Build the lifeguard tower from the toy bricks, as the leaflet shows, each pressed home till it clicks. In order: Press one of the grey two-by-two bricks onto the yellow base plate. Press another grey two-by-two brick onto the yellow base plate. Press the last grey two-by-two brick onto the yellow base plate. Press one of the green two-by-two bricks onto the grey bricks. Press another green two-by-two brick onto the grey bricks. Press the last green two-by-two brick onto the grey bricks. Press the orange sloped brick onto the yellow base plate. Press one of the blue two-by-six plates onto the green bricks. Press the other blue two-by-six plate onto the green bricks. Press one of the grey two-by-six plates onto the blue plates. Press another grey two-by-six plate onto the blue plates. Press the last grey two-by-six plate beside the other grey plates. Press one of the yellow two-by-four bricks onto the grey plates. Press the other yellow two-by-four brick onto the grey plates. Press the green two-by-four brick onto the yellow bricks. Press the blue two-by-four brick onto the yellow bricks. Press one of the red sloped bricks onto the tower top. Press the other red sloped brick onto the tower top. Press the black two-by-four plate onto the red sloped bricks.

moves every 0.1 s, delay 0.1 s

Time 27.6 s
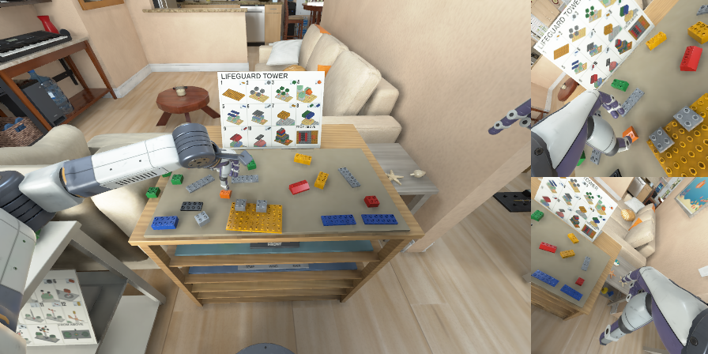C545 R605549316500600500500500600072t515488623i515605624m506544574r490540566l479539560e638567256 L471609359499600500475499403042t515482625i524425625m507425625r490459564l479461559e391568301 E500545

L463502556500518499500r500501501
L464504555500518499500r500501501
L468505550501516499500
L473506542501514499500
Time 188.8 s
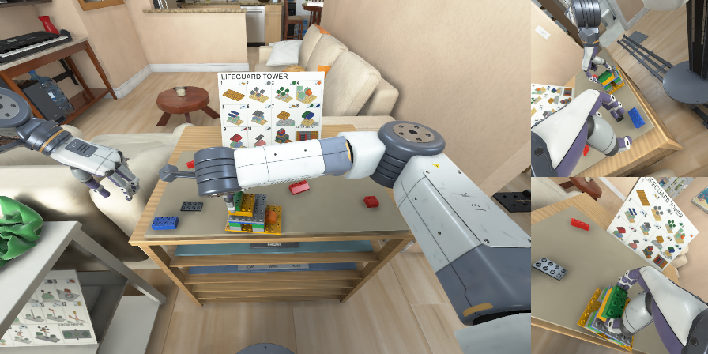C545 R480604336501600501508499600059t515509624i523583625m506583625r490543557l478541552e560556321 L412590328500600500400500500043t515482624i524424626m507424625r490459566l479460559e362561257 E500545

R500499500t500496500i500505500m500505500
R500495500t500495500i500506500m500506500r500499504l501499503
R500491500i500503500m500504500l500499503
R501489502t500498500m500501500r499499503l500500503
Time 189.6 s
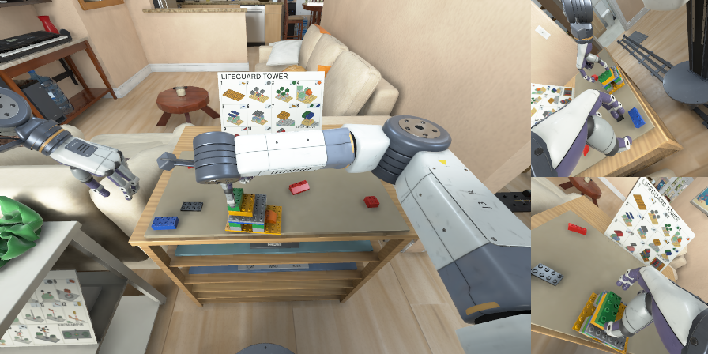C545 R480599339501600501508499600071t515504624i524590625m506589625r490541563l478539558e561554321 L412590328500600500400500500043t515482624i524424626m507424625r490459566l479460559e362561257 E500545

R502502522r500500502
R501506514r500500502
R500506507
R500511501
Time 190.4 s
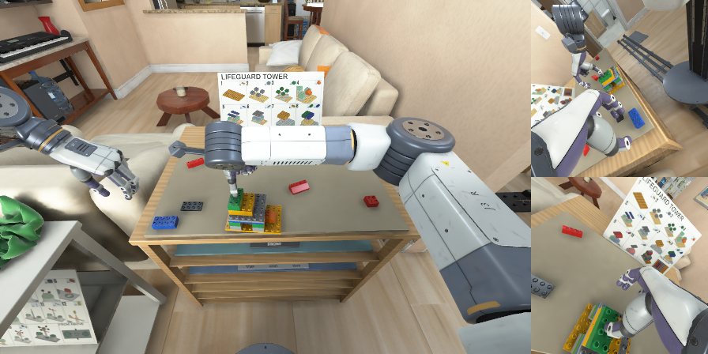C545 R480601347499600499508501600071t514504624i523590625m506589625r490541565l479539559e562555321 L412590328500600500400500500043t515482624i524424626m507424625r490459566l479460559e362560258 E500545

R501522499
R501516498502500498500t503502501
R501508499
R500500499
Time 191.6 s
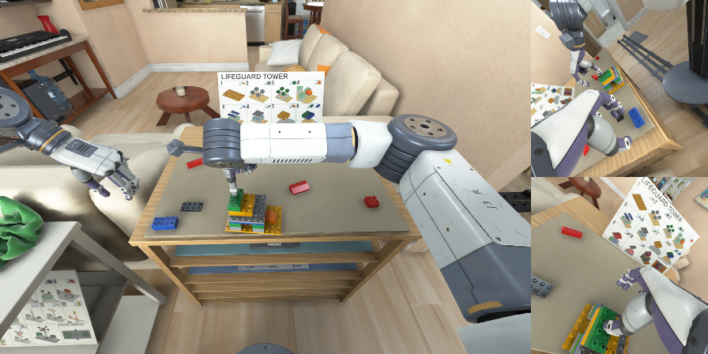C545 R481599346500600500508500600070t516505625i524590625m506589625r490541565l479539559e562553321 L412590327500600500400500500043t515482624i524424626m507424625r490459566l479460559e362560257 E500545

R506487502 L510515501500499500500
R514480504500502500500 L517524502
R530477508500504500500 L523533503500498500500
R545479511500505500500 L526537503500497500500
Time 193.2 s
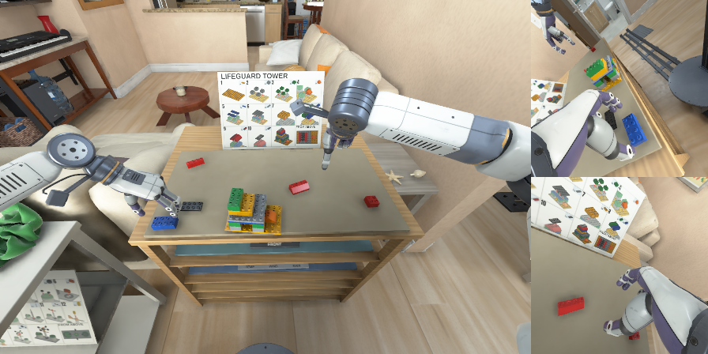C545 R544590362500600500534500594070t515504625i523590625m506589625r490541566l479539559e610551301 L427612329500600500400500495075t515498624i524408626m507409625r490459566l479460559e364567261 E500545

hold
R500500500
hold
L500504500500499500500
L500510500
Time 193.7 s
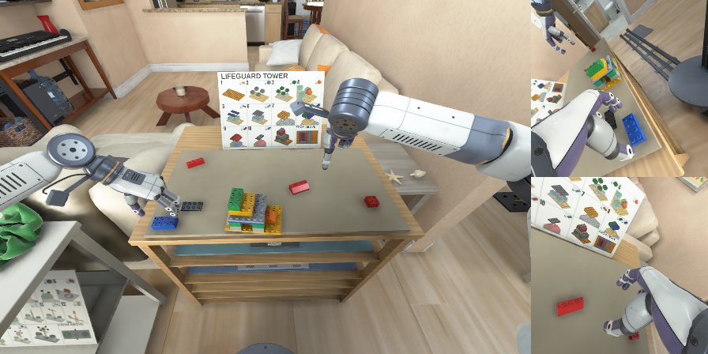C545 R544590362500600500534500594070t515504625i523590625m506589625r490541566l479539559e611551301 L427612329500600500400500495075t515498624i524408626m507409625r490459566l479460559e364567261 E500545

L500516500
L501519500
L501519500t500495500i500504500m500505500
L500517500
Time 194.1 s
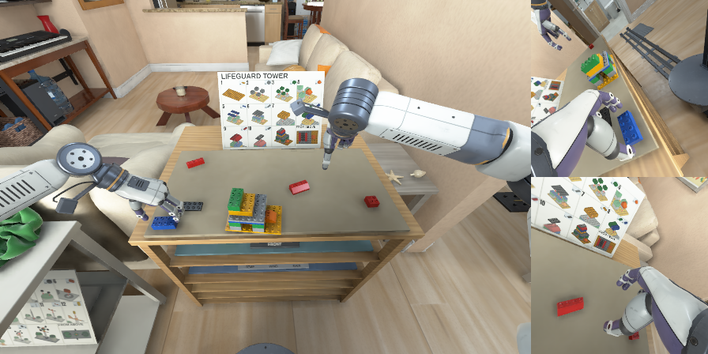C545 R544590362500600500534500594070t515504625i523590625m506589625r490541566l479539559e611550301 L428619329500600500400500495074t515498624i524408626m507409625r490459566l479460559e364568260 E500545

L500512500m500505500
L500507499t500495500i500504500m500505500
L500503500i500504500m500505500
Lt500496500m500505500
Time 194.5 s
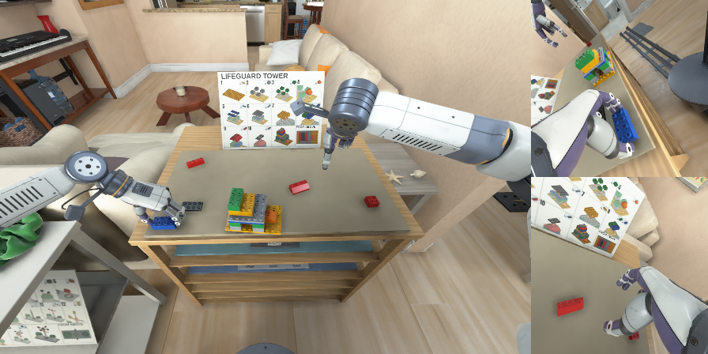C545 R544590362500600500534500594070t515504625i523590625m506589625r490541566l479539559e611550301 L428623329500600500400500495063t515492624i524414626m507415625r490459566l479460559e364569260 E500545

L500500500t500501500i500504500m499500500
Li500504500m500499500
Lt500498500i500499500m500501500
Lt501492500i499500500m500503500r500500498l500500499
Lt501490500i499501500m500504500r500500497l500500497
Lt501492500i500503500
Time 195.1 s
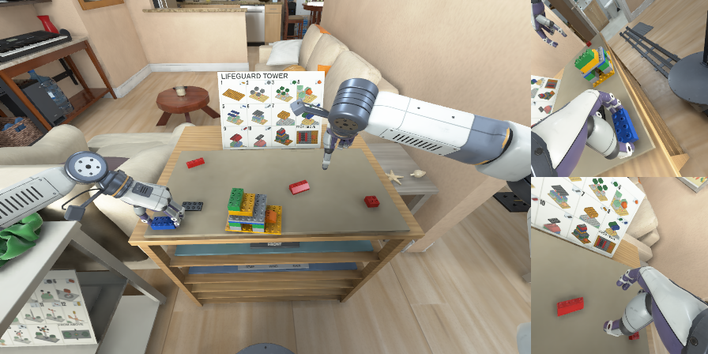C545 R544590362500600500534500594070t515504625i523590625m506589625r490541566l479539559e611550301 L428623329500600500400500495061t515492624i524415626m506416625r490460566l479460559e364569260 E500545

Lt500493500i500504500m500505500r500500497
Lr500500497l501500498
L500497500l501499498
L501492500499499500500m500504499r500500497l500499498
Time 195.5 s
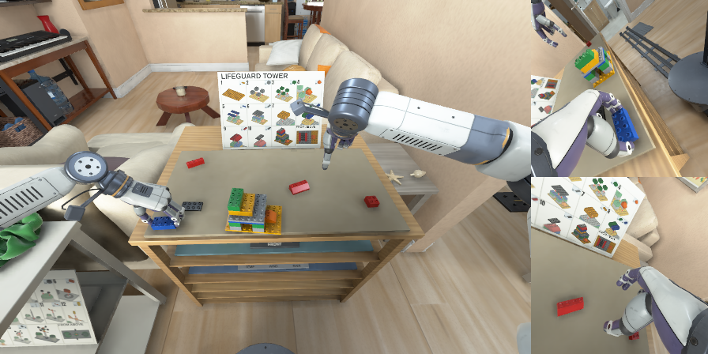C545 R544590362500600500534500594070t515504625i523590625m506589625r490541566l479539559e611550301 L428623329500600500400500495060t515491625i524416626m506416626r490460562l479460556e364569260 E500545

L504480501499497500500r500500497l500500498
L509469501500494500500
L520461502500487500500r500499498l500499498
L532458503500479500500
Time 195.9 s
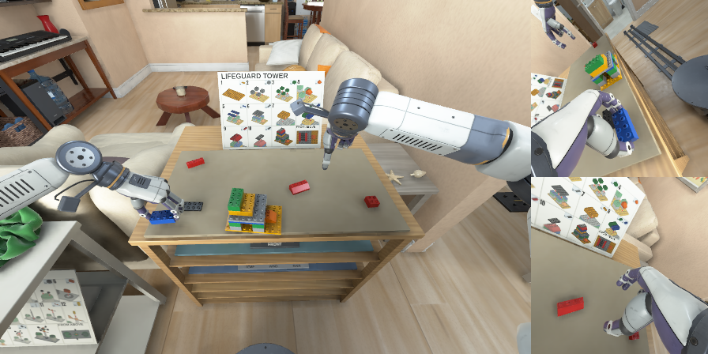C545 R544590362500600500534500594070t515504625i523590625m506589625r490541566l479539559e611550301 L430614329500600500401500488060t515491625i524416626m506416625r490460559l479460553e364568261 E500545

L542457504500473500500
L546458504500469500500r500499499e508492523
L548462505500467499500e512492531
L548469505500467499500
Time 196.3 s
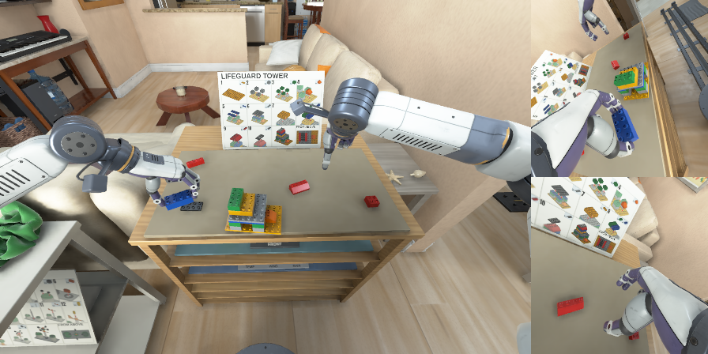C545 R544589362500600500534500594070t515504625i523590625m506589625r490541566l479539559e611550301 L447596331500600500413499451060t515491625i524416626m506416625r490458558l478459552e365565266 E500545

L549481504500467499500
L549491504500467500500
L549497504500467500500
L549499505500467500500
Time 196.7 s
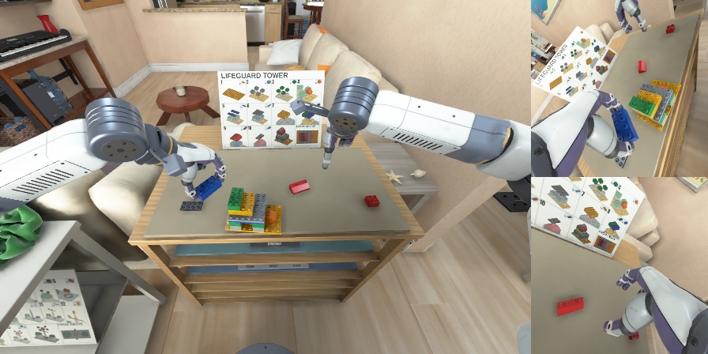C545 R544589362500600500534500594070t515504625i523590625m506589625r490541566l479539559e611550301 L467589333500600500444500417060t515491625i524416626m506416625r490458557l478459552e375564285 E500545

L546503505500469500500
L542507504500472500500
L531515502500479500500
L520522501500486500500
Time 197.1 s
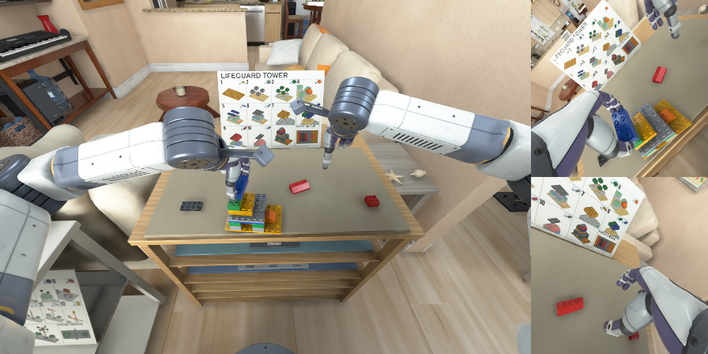C545 R544589362500600500534500594070t515504625i523590625m506589625r490541566l479539559e610550301 L485590335500600500482500402060t515491625i524416626m506416625r490458557l478459552e397564306 E500545

L509526501500493500500t499493500
R499500500 L503524500
L500517500
L499509499
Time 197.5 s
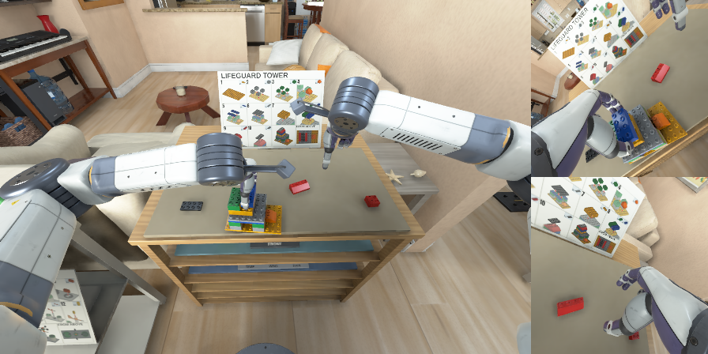C545 R544589362500600500534500594070t515504625i523590625m506589625r490541566l479539559e611550301 L489600335500600500491500400060t514491625i524416626m506416625r490458557l478459552e405569310 E500545

L500503500
hold
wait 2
L499500499500499500500
L498500499499498499500
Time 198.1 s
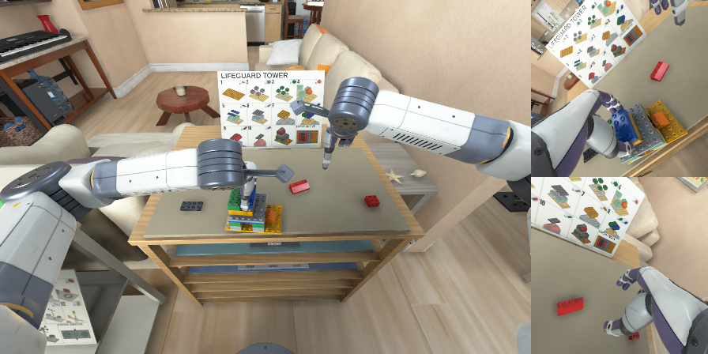C545 R544589362500600500534500594070t515504625i523590625m506589625r490541566l479539559e611550301 L489601335500600500491500400060t514491625i524416626m506416625r490458557l478459552e404570309 E500545

L497500500
L498501500
L499502500
L500502500
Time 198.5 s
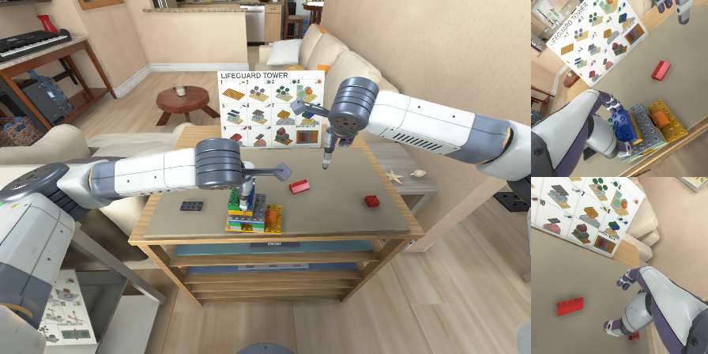C545 R544589362500600500534500594070t515504625i523590625m506589625r490541566l479539559e611550301 L488602335501600499493499400060t514491625i524416626m506416625r490458557l478459552e404571309 E500545

L500502500
L500502500
L500502500
hold
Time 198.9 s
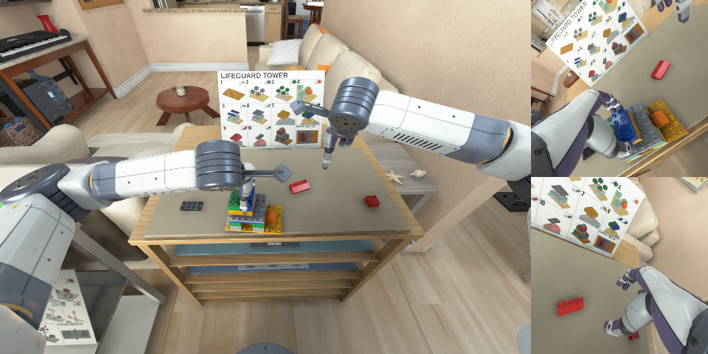C545 R544589362500600500534500594070t515504625i523590625m506589625r490541566l479539559e610550301 L488602335501600499493499400060t514491625i524416626m506416625r490458557l478459552e404571308 E500545

hold
Lt501484499i500506500m500508499r499500501
L500501501t502473496i499512499m499513498
L500504501t503465493i499516498m499517497r500499500
L500508500r500499498l500500499
L500510500t503465493i499517498m500518496
L500511500
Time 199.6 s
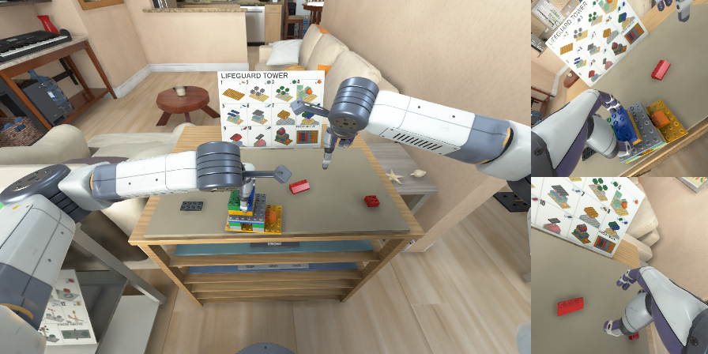C545 R544589362500600500534500594070t515504625i523590625m506589625r490541566l479539559e611550302 L488603335501600500493500400057t514490624i524417626m506417625r490458558l478459552e404572309 E500545

L500510500
L500508500499500501500t502473496i499512499m500513498
L500505500t501491500i500504500m500505500
L500502500t500501500i500499500m500499500
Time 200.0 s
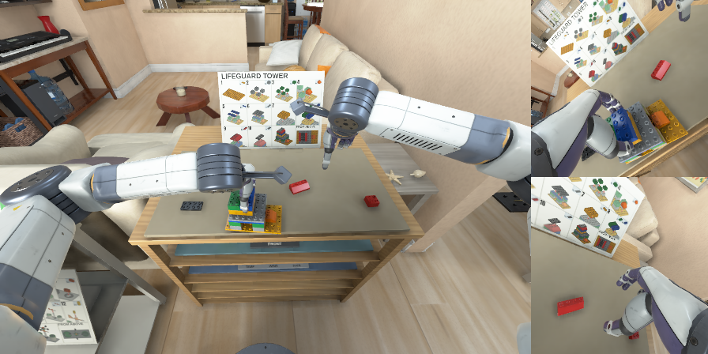C545 R544589362500600500534500594070t515504625i523590625m506589625r490541566l479539559e611550302 L488603335501600500493500400057t514490624i524417625m506417625r490458556l478459551e404572309 E500545

L500501500t500503500i500497500m500497500e499496500
L500500500t500504500i500495500m500495500
L500496499t501505500i500493500m500494500r500500503l500501501
L500492500i500496500m500496500r500501504l501502505
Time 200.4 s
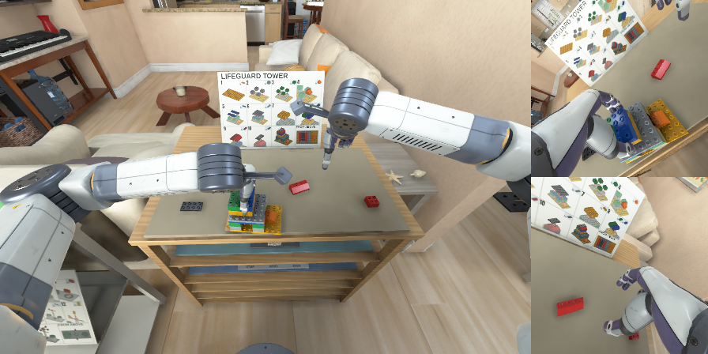C545 R544590362500600500534500594070t515504625i523590625m506589625r490541566l479539559e611551301 L488604335501600499493499400064t514493624i524414626m506414625r490458556l478459551e404571308 E500545

L500488502t501502500r500503505l500501504
L500488505t501500500r500502506l500501503
L501490512t500499500r500501505l500500502
L502494520t500499500
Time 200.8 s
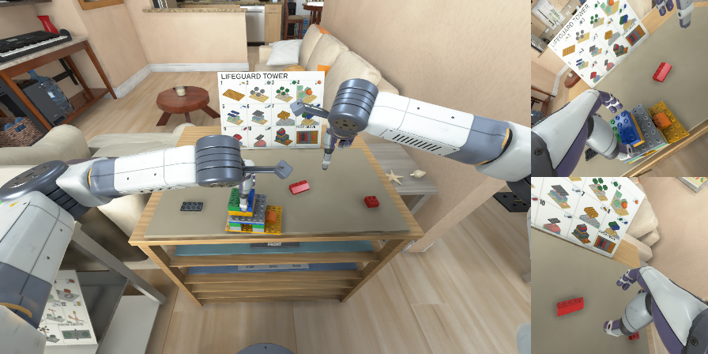C545 R544590362500600500534500594070t515504625i523590625m506589625r490541566l479539559e611551301 L488600336501600499493499400071t515497625i524410626m507410625r490460562l478460555e404569309 E500545

L502499523501501501500r500500502l501500502
L502502521
L501505514r500500501l500500502
L500507507l500500502
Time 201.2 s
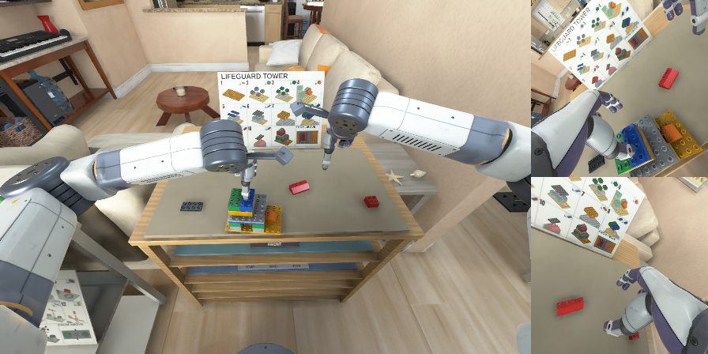C545 R544590362500600500534500594070t515504625i523590625m506589625r490541566l479539559e611551301 L489599344500600500492500400071t515496625i524410626m507410625r490460566l479460558e405568310 E500545

L500512501
L499518500
L499523500t502496500
L498527500t503495501
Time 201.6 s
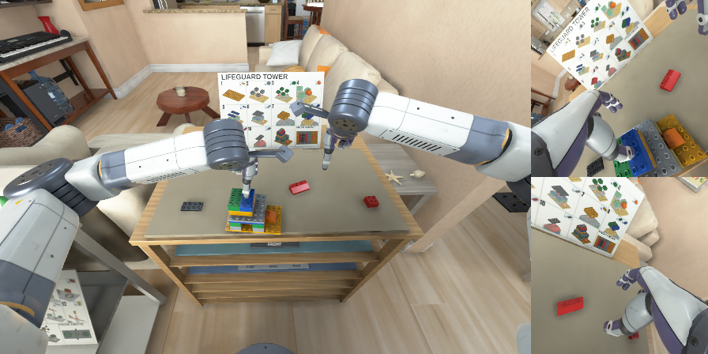C545 R544590362500600500534500594070t515504625i523590625m506589625r490541566l479539559e610551302 L489600346500600500492500400074t513499624i524410626m507410625r490460566l478460559e406569311 E500545

L498526499t503494501
L497524499t504494501
L497518500t505494501
L496510500t506494501e494502497
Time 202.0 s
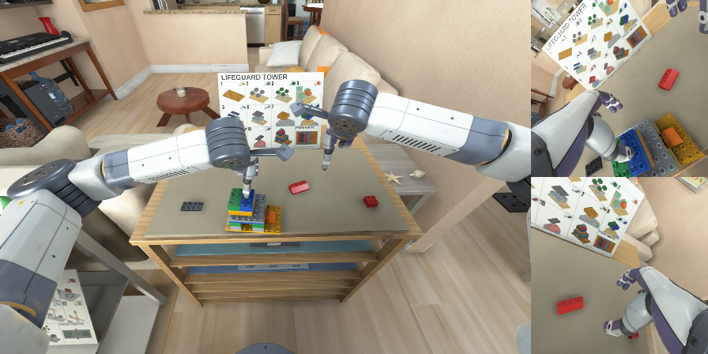C545 R544590362500600500534500594070t515504625i523590625m506589625r490541566l479539559e610551303 L490601347500600497492497400072t512498624i524410626m507410625r490460566l478460559e406570311 E500545

L497502500t506493502e494498498
L498496500t506493502
L499495500
Lt500499500
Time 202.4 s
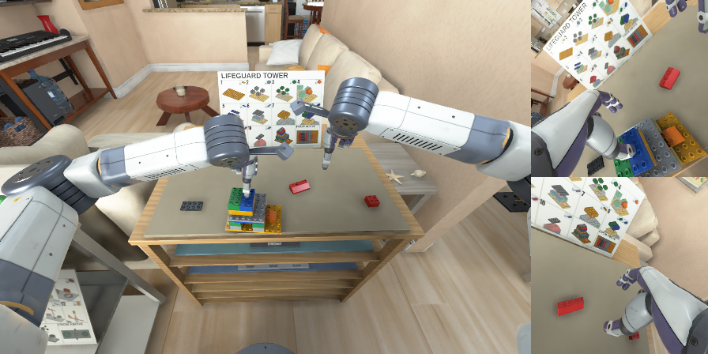C545 R544589362500600500534500594070t515504625i523590625m506589625r490541566l479539559e611550301 L489599346499600497492497400069t517494625i524410626m507410625r490460566l478460559e406568310 E500545

Lt497503499
Lt497504499
Lt498503499
L500499500
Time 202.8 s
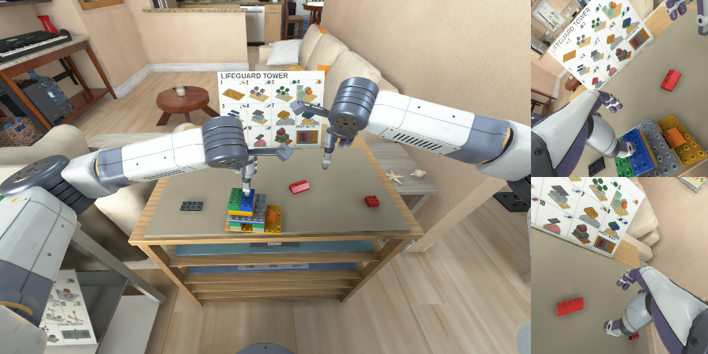C545 R544589362500600500534500594070t515504625i523590625m506589625r490541566l479539559e611550302 L489598346500600500492500400068t516494625i524410626m507410625r490460566l478460559e406568310 E500545

L500496500
L498492502500501500500
L494487506500503500500
L485487514500507500500t499502500i500498500m500498500
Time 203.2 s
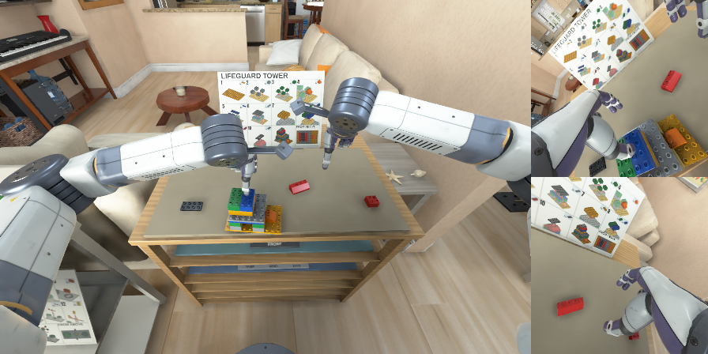C545 R544589362500600500534500594070t515504625i523590625m506589625r490541566l479539559e610550301 L489597346500600500491500400070t516496624i524410626m507410625r490460566l478460559e405567310 E500545

L473491524500513500500
L462496533500518500500
L455499538500522499500t500501500
L453502541500523499500
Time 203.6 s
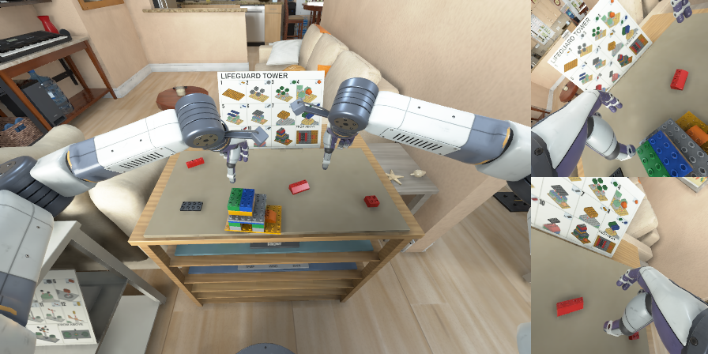C545 R544589362500600500534500594070t515504625i523590625m506589625r490541566l479539559e610550301 L479593355499600500475500403073t515497624i524409626m507409625r490460566l478460559e396565305 E500545

L452505542500523500500
L453512542501523500500
L452520542501524499500
L453527542501523500500
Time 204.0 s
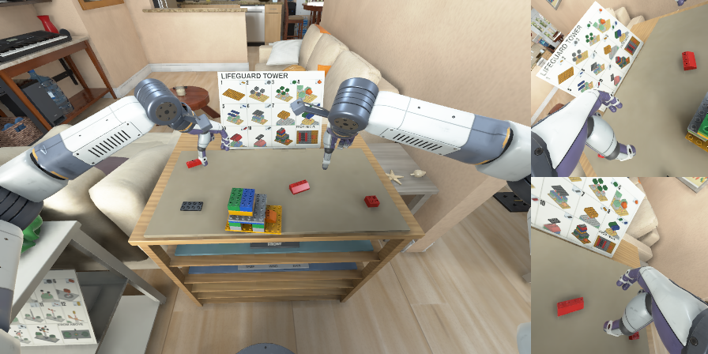C545 R544589362500600500534500594070t515504625i523590625m506589625r490541566l479539559e610550301 L459595372500600499445499417074t515498624i524408626m507409625r490460566l478460559e387566298 E500545

L452531542501523500500
L457530539501522500500
L461527534501519500500
L472519525501514501500
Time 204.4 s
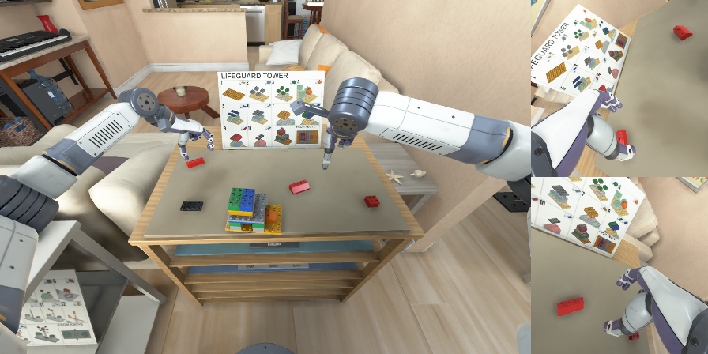C545 R544589362500600500534500594070t515504625i523590625m506589625r490541566l479539559e611550301 L440606389501600499421500438074t515498624i524408626m507409625r490460566l478460559e392571301 E500545

L483511515501509501500
L492505506
hold
hold
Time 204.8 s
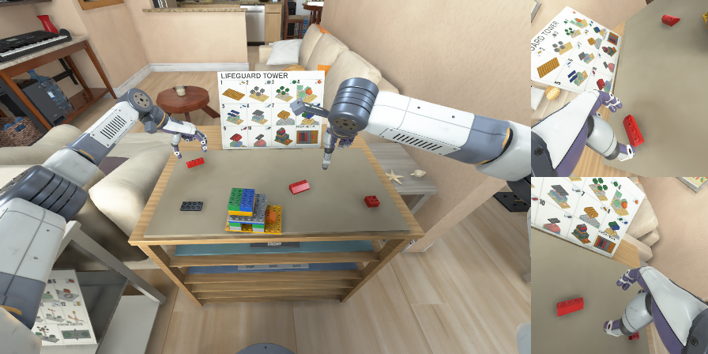C545 R544589362500600500534500594070t515504625i523590625m506589625r490541566l479539559e610550301 L432612396501600500413501450074t515498624i524408626m507409625r490460566l478460559e400571306 E500545

hold
hold
L500507502
L500513502499501500500
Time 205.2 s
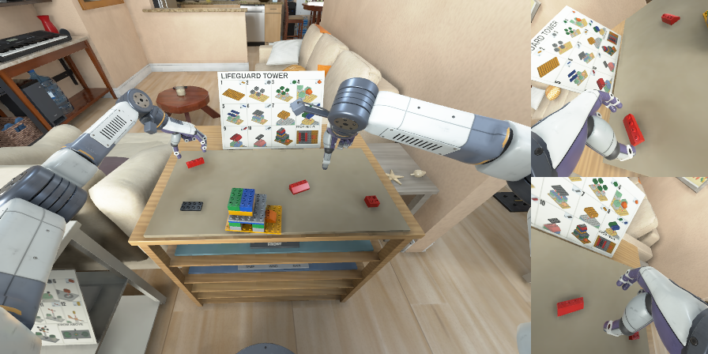C545 R544589362500600500534500594070t515504625i523590625m506589625r490541566l479539559e610550301 L432612396500600500413500450074t515498624i524408626m507409625r490460566l478460559e400571306 E500545

L500519502
L500520501t500494500i500504500m500505500e503503501
L500519500e501504499
L499514500i500504500m500505500
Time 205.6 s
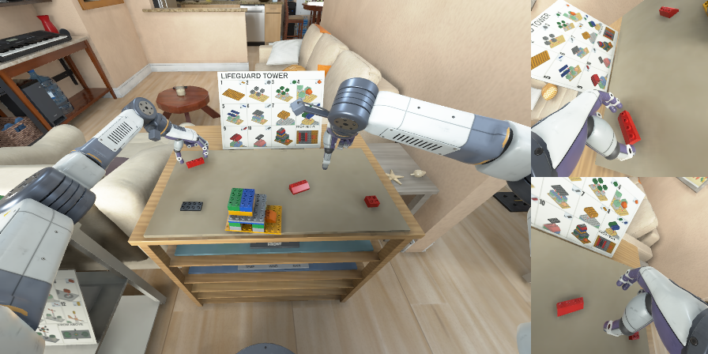C545 R544590362500600500534500594070t515504625i523590625m506589625r490541566l479539559e611550301 L432620396500600499413500451069t515495624i524410626m507411625r490460566l478460559e402572307 E500545

L500510500t500495500i500504500m500505500
Lt500495500i500504500m500505500
L500502500t500500501i500504500m500505500
Li500505500m500499500
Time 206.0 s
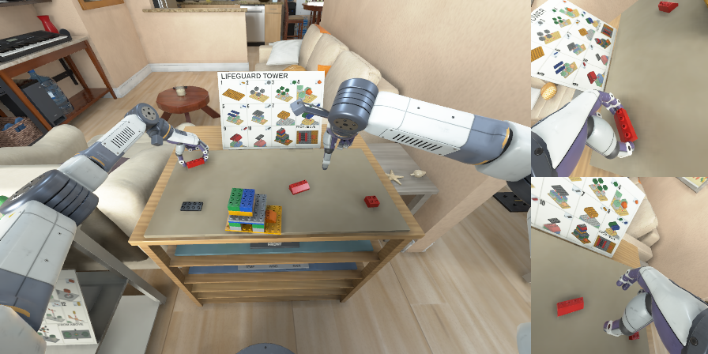C545 R544590362500600500534500594070t515504625i523590625m506589625r490541566l479539559e610551301 L432623396500600500413500451061t515492624i524415626m506416625r490460566l478460559e403574307 E500545

Lt500497500i500501500m500501500
Lt500491499i500501500m500502500r500500498l501500499
Lt501490499m500504500r500500497l501500497
Li499503500
Lt500493500r500500497
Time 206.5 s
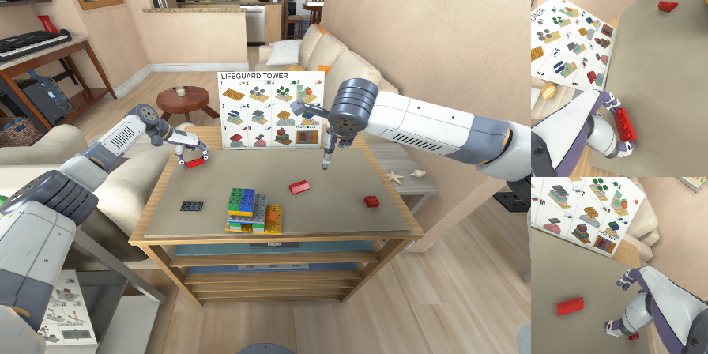C545 R544590362500600500534500594070t515504625i523590625m506589625r490541566l479539559e611551302 L432623396500600500413500451060t515490624i524415625m507415625r490460564l479460558e403574307 E500545

Lr500500497l500500498
Ll500500498
L500499500r500500497l500500498
L500496500i500503500l500499498
L502487498500499501500
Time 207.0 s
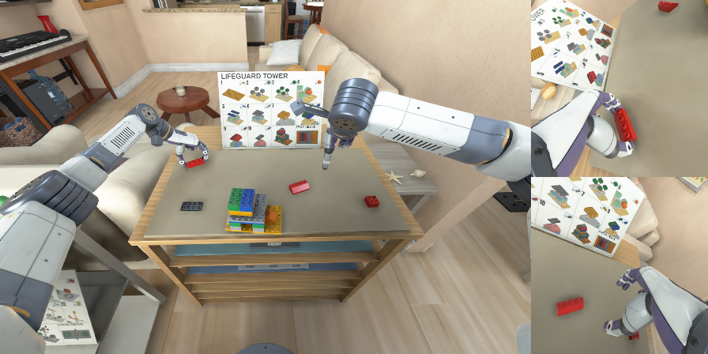C545 R544590362500600500534500594070t515504625i523590625m506589625r490541566l479539559e611551301 L432623396500600499413500451060t515491624i523415626m507416625r490460561l479460555e402574307 E500545

L505476495500497500500r500499498l500499498
L512468486500493500500
L519464475500489500500
L528463464500484500500r500498499
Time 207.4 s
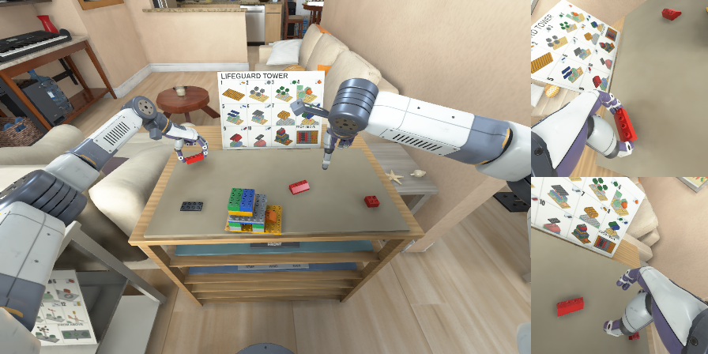C545 R544590362500600500534500594070t515504625i523590625m506589625r490541566l479539559e611550301 L434615394500600499415500447060t515490625i524415626m507416625r490459558l478459553e397572304 E500545

L534462456500481499500
L538465452500479499500
L540470451500478499500
L540480451499478499500e490489492
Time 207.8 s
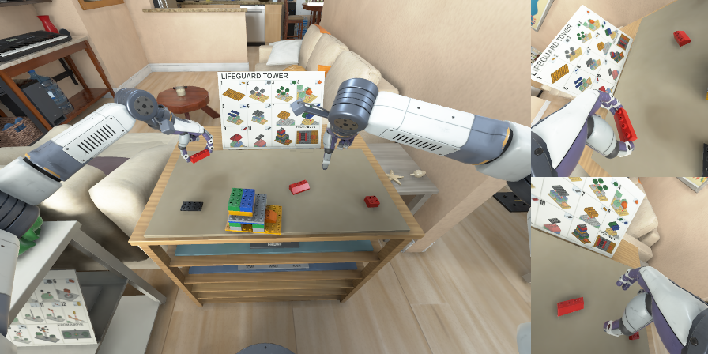C545 R544590362500600500534500594070t515504625i523590625m506589625r490541566l479539559e611551301 L447600377500600500432500427060t515490625i524415626m507416625r490458557l478459552e384568295 E500545

L539489452499478498500e498491499
L539496452499478499500
L539500451499478499500
L538500452500478499500
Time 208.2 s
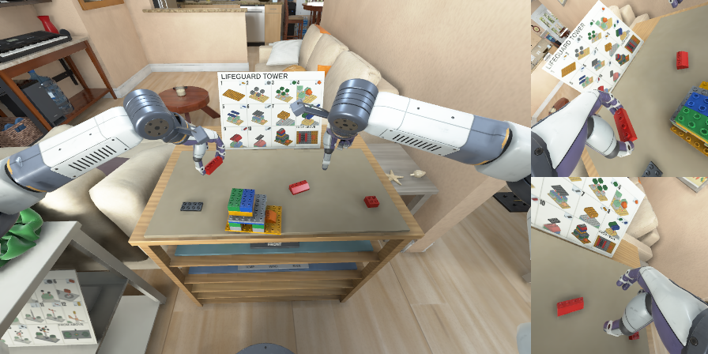C545 R544590362500600500534500594070t515504625i523590625m506589625r490541566l479539559e611551301 L463595357501600501457501410060t515490625i524415626m507416625r490458557l478459552e382565293 E500545

L536500456500479499500
L531501463499482499500
L521503474499488500500
L513506485499493500500
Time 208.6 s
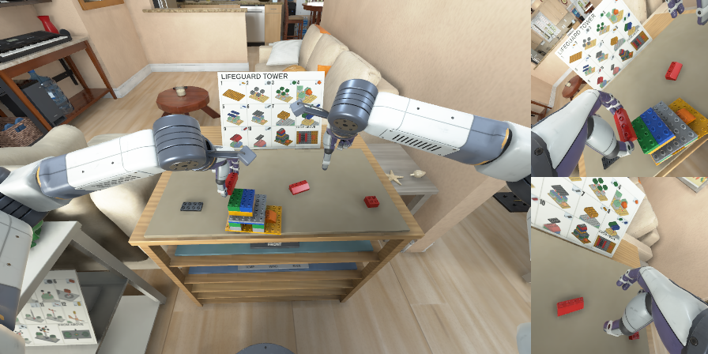C545 R544590362500600500534500594070t515504625i523590625m506589625r490541566l479539559e610551301 L477595339502600502485502401060t515490625i524415626m507416625r490458557l478459552e392566302 E500545

L506508493499497500500
L501508498e502501501
L500506500e500498500
L500503500e501498500
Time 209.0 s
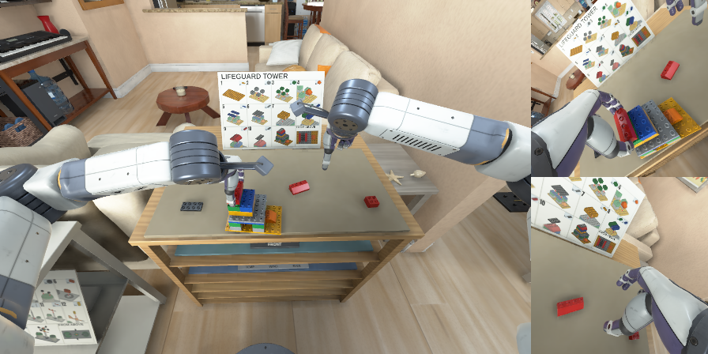C545 R544590362500600500534500594070t515504625i523590625m506589625r490541566l479539559e611551301 L481597335502600501492501400060t515490625i524415626m507416625r490458557l478459552e396567304 E500545

Le501500500
hold
hold
hold
L499500500500500502500
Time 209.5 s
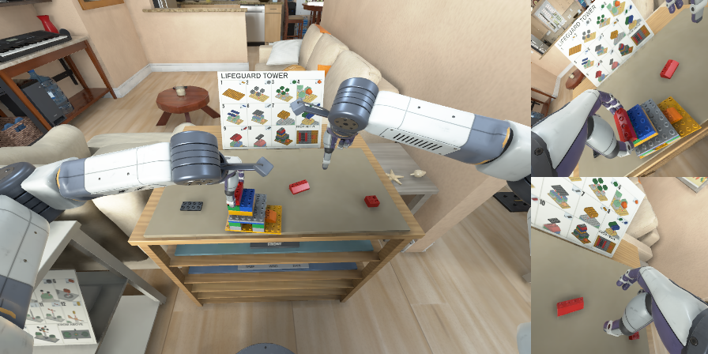C545 R544589362500600500534500594070t515504625i523590625m506589625r490541566l479539559e611550301 L481597335502600501492501400060t515490625i524415626m507416625r490458557l478459552e396567304 E500545

L499500500501500503500
L500501500
L500502500
L500502500
